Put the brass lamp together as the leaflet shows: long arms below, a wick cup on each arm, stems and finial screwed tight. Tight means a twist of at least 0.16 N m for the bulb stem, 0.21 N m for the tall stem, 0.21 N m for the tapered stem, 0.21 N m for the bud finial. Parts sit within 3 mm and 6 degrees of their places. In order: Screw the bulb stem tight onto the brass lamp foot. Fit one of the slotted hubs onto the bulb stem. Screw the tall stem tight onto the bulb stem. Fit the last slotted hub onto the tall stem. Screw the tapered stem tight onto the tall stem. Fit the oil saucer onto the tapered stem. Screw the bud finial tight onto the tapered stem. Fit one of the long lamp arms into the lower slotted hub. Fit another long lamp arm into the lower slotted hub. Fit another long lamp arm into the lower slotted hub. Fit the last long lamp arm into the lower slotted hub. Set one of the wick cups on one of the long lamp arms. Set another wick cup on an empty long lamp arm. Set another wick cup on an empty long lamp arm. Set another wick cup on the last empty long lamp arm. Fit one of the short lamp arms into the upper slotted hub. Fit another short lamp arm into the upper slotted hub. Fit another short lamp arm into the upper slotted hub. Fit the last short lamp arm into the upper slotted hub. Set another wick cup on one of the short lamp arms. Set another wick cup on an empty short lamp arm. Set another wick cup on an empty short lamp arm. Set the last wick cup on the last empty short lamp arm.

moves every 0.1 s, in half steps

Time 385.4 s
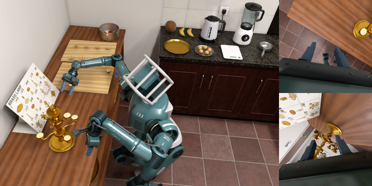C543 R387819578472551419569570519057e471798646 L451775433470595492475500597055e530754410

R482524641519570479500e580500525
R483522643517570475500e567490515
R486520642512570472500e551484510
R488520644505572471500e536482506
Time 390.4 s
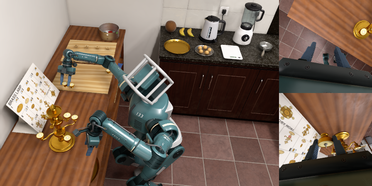C543 R386811587487585448597500475040e457796639 L451775433470595492475500597055e530754410

R512452373500478500500
R514452373500482500500e434494442 Le499500502
R516450374499486502500
R517448376497488500500
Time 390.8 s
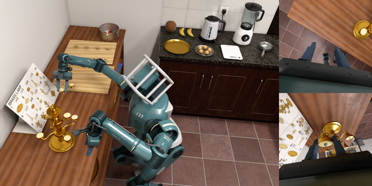C543 R389799556495585447600500490040e442796626 L451775433470595492475500597055e530754410

R519448377498488499500
R521448378500490500500
R524450383
R524454393500496500500
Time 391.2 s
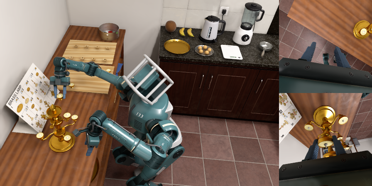C543 R394788531498585447600500496040e430790609 L451775433470595492475500597055e530754410

R519470418
R514488444
R507498472497500500500
hold
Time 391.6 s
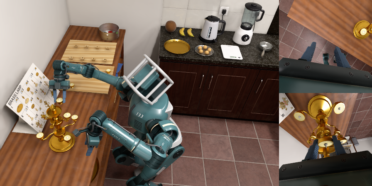C543 R396785520499584446600500497040e426787599 L451775433470595492475500597055e530754410

hold
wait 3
R499500502
hold
R500498503
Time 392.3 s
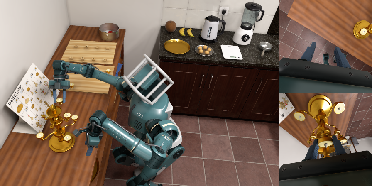C543 R396785521499584446600499497040e426787599 L451775433470595492475500597055e530754410

hold
hold
R492512491
R485522483498500499500
